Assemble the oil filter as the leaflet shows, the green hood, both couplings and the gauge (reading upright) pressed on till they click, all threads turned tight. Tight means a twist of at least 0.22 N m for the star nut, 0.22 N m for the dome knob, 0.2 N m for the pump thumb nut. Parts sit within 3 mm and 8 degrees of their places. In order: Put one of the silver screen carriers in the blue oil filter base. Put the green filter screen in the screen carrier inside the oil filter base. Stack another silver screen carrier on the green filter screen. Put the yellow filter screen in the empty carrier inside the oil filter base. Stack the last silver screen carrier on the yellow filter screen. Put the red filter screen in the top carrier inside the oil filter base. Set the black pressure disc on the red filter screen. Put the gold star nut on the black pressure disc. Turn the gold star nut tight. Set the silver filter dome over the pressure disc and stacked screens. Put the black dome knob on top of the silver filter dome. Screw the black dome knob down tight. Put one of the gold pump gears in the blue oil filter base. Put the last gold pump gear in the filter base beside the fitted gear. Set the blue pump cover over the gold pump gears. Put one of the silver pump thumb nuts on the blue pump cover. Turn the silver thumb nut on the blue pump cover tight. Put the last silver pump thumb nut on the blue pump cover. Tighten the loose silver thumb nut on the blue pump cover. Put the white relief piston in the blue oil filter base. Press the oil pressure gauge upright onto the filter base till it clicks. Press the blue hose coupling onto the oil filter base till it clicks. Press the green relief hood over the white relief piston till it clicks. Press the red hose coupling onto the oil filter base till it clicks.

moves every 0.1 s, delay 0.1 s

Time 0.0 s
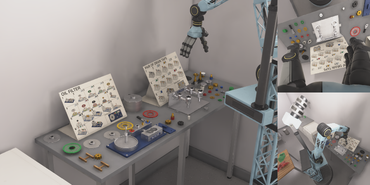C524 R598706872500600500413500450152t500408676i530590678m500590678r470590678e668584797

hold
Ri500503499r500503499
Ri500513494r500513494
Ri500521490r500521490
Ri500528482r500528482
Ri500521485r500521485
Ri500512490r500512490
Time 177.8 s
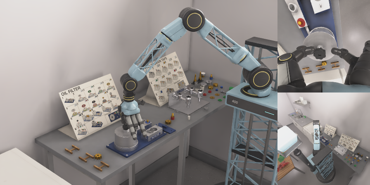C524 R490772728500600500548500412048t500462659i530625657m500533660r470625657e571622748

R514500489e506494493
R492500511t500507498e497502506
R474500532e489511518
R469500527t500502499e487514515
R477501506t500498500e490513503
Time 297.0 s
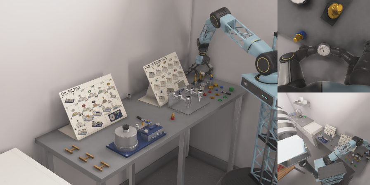C524 R636798999509599507403507522036t500469658i530624657m500528660r470623658e641657904

Ri500492506m500486494r500492506
R500498500t500509496i500492506m500485494r500492506
R500492500i500492506r500492506
R500483499i500492505r500492505
R497472497i500492505r500492505
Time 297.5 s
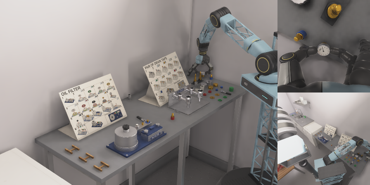C524 R636796999509599507403507522034t500470657i530612666m500527660r470612667e641657904

R494463493i500492505r500492505
R489455481i500492505r500492505
R487451467i500492505r500492505
R486456453i500491504r500494503e489452459
R486466443
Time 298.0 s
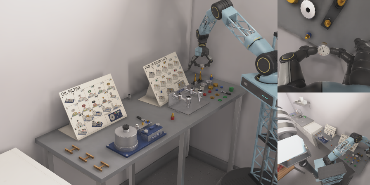C524 R632775991508599508403506522034t500470657i530601674m500527660r470600675e640641895

R485477437
R484482435i500498501r500498500
R483487433
R481490433r500498501
R480493433
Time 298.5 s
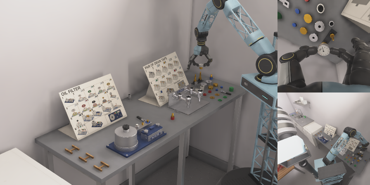C524 R624765959508599508403506522034t500470657i530595676m500527660r470595676e636619872

R478495434
R476496435499500499500
R474496436
R471497437e488488458
R469498438e488490458
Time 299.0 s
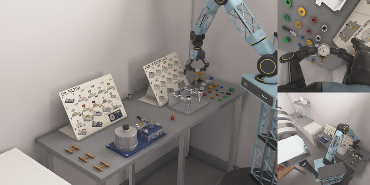C524 R612762925509599508403507522034t500470657i530594676m500527660r470595676e633607850

R467498439
R467498441
R465499442
R463500442
R462500442
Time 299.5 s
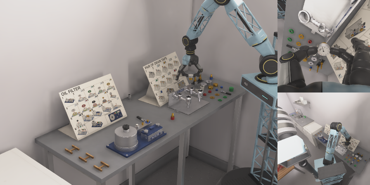C524 R594762895509599508403507523034t500470657i530594676m500527660r470595676e628603829

R462500443
R461501444
R460502444
R460503444e488508465
R460503444
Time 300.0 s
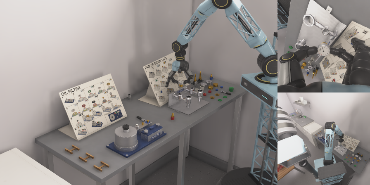C524 R574762866509599508403507523034t500470657i530594676m500527660r470595676e622604811

R460503445
R460503446
R460505446
R459506445
R459506445
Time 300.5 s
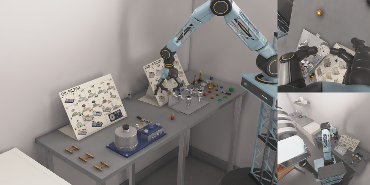C524 R553764837509599508403507523034t500470657i530594676m500527660r470595676e616610794

R460506445
R460507445
R460508445e486523470
R461508445
R461509445
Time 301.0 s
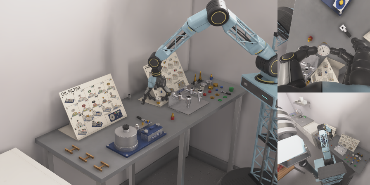C524 R533768809509599508403507523034t500470657i530594676m500527660r470595676e609620779

R461510445
R463511447
R467511452
R472510459
R479509470
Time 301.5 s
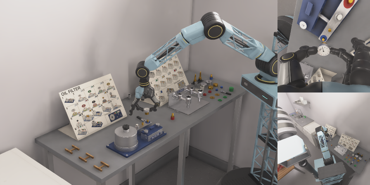C524 R514773782509599508403508522034t500470657i530594676m500527660r470595676e602635766

R486509481
R494511491
R498514497
R500510500
R500503501
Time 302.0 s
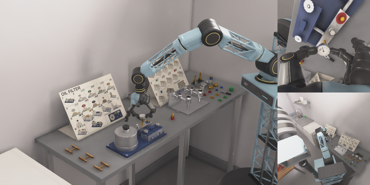C524 R509779774509599507403507522034t500470657i530594676m500527660r470595676e598644762

hold
hold
hold
R501505501500499502500t500511496i500501500m500483493
R502510502500499503500t500514494m500477489
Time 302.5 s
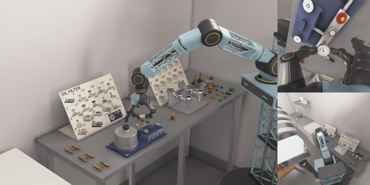C524 R509779775509599507403507522034t500470657i530594676m500527660r470595676e598644762

R502511502500499502500
R501509501t500515494m500476489
Ri500499500
R500502500
R500500500
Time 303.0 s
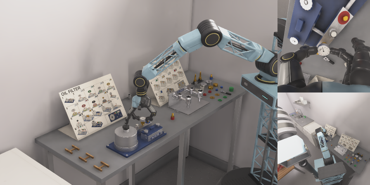C524 R509784775506600507402504521033t500471657i530595676m500527660r470595676e597645762

hold
hold
hold
R500503500
R500506500
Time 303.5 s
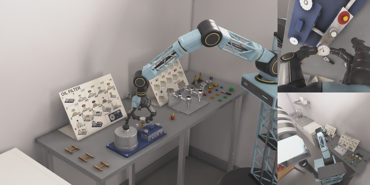C524 R509784775506600507402504521033t500471657i530594676m500527660r470595676e597645762

R500507500
R500506501
R500506501
R500507501e498505498
R500509500e498506497
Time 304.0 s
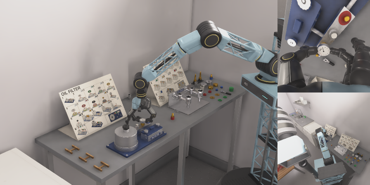C524 R509787775506600507402504521033t500471657i530594676m500527660r470595676e596647762

R500510500e498506498
R501510501e497506500
R501508501e498504500
R500504501e499502500
R500500501
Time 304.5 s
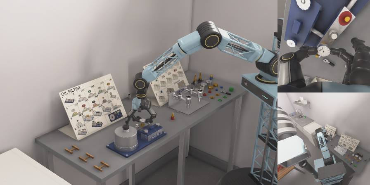C524 R509787775505600507402504521032t500471656i530594676m500526659r470595676e596647761

R500497501
R500494501
hold
Rm500475487
R500496501
hold
Rt500511495m500481491
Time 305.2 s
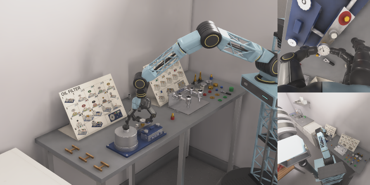C524 R509786775506600508402504521033t500470658i530594676m500527661r470595676e597646761

R500497501t500504498m500493497
Rt500499500m500499500
Rm500501500
R500498501t500499500
Rm500500499
R500499500t500497499m500502499
R500492500t500493500i500510495m500507499r500510495
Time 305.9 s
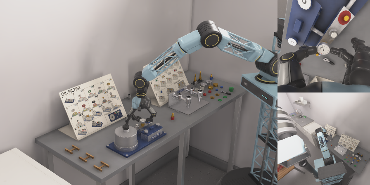C524 R509786775506600507402504521037t500468658i530594676m500529661r470595676e597646762

R501485501t500493500i500517491r500517491
R504483504t500497500i500517491m500504500r500521487
R510487510i500516490r500519487
R521489522i500515489
R532489535500501500500i500512491r500509493
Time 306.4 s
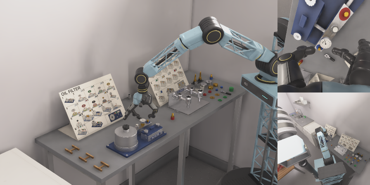C524 R512779778506600507402504521049t500463658i530614666m500535660r470618663e599641763

R540488545500502500500
R544489549500503500500i500503497r500503497e517468518
R546490551501503499500i500501499
R546491551501503499500i500502498
R545491553501503499500i500504496r500504497
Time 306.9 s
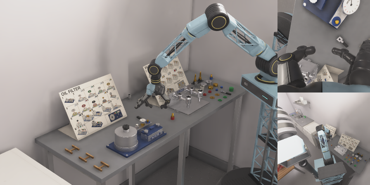C524 R533774802505600507403503525048t500463658i530622660m500535660r470622660e607625771

R545492553501503499500
R545493553501504499500r500503497
R544493552501504499500i500504496r500501499
R544494553501504499500
R544494553502504499500
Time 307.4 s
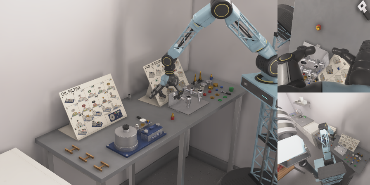C524 R556770829506600508405503531048t500463658i530622660m500535660r470625657e615612786

R543495554502504500500
R542496554501504500500
R542497555501504499500
R541497556501504499500e507494528
R541498555502504500500e507495528
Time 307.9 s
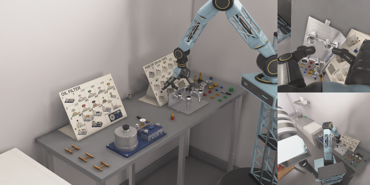C524 R578768857507599509407503537048t500463658i530622660m500535660r470625657e621605802

R540499556502504500500
R540500557501504499500
R539500558501505499500
R538501558501505500500
R537502558502504500500
